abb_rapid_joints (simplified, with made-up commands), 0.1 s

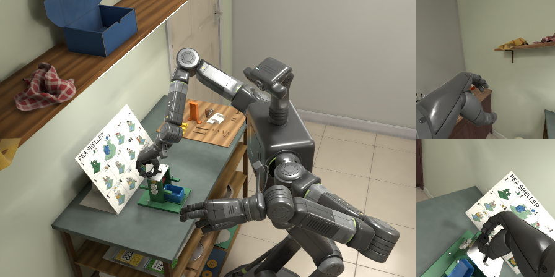R joints -58 146 43 120 58 -59 108, 462 -173 167, 0 -1 -100, 98 -21 0, 22, tips 14 28 124, 23 65 125, 7 66 125, -10 42 60, -22 40 54. L joints 84 118 -48 123 -70 41 -141, 334 422 507, 61 -45 -65, -80 -35 -50, 61, tips 15 -8 124, 24 -85 125, 6 -85 125, -10 -40 66, -21 -39 59. Torso joints 368. Base. Camera 406 1268 1382, -11 -80 -59, -99 16 -3
T_ROB_R: MoveAbsJ [-58.2,145.6,43.4,119.6,57.5,-58.6,107.8], v10, fine, tool0;
T_ROB_R: g_MoveTo 22.3;
T_ROB_R: Set_thumb [13.7,27.9,124.2];
T_ROB_R: Set_index [23.1,64.9,125.3];
T_ROB_R: Set_middle [6.7,65.7,125.2];
T_ROB_R: Set_ring [-10.0,41.6,59.7];
T_ROB_R: Set_little [-21.8,40.4,54.1];
T_ROB_L: MoveAbsJ [83.7,118.4,-48.4,122.8,-69.8,40.6,-140.8], v10, fine, tool0;
T_ROB_L: g_MoveTo 61.4;
T_ROB_L: Set_thumb [14.8,-8.3,124.4];
T_ROB_L: Set_index [23.9,-84.7,125.4];
T_ROB_L: Set_middle [6.1,-84.7,125.3];
T_ROB_L: Set_ring [-9.8,-40.0,65.8];
T_ROB_L: Set_little [-21.5,-39.5,59.5];
Set_torso [368.2];
Set_base [0.0,0.0,0.0];

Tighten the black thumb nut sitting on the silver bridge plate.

T_ROB_R: MoveAbsJ [-56.6,141.3,40.5,119.9,54.4,-47.1,93.3], v200, fine, tool0;
T_ROB_R: g_MoveTo 25.6;
T_ROB_R: Set_thumb [14.7,25.9,124.2];
T_ROB_R: Set_index [23.4,66.4,125.1];
T_ROB_R: Set_middle [6.6,66.6,125.1];
T_ROB_R: Set_ring [-10.0,41.7,59.9];
T_ROB_R: Set_little [-21.6,40.4,54.5];
T_ROB_L: MoveAbsJ [83.6,118.4,-48.3,122.9,-69.9,40.6,-140.6], v10, fine, tool0;
T_ROB_L: g_MoveTo 61.6;
T_ROB_L: Set_thumb [14.9,-8.1,124.3];
T_ROB_L: Set_index [23.8,-84.9,125.4];
T_ROB_L: Set_middle [6.0,-84.9,125.3];
T_ROB_L: Set_ring [-9.8,-40.0,65.9];
T_ROB_L: Set_little [-21.3,-39.5,59.5];
